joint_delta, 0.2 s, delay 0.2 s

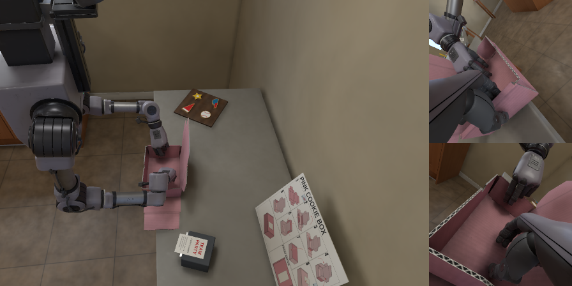R joints -13 -6 88 -146 64 91, 330 -31 18, 9 0 -100, 30 96 2, 41, tips 15 19 124, 23 75 125, 5 75 125, -11 40 66, -27 38 59. L joints -11 11 93 -134 74 69, 339 150 43, 29 5 -95, 14 99 10, 13, tips 15 -35 123, 22 -63 125, 5 -63 125, -12 -43 56, -28 -40 51. Torso joints 579. Base. Camera 266 -819 1252, 22 61 -76, 97 -24 8

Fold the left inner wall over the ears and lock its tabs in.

R499507475523482477510t500490502i500500500m500500500r500500499l500500500 L509525445613494457487t506463480i499518493m500521490r500500500l500500500 T499 B500500500
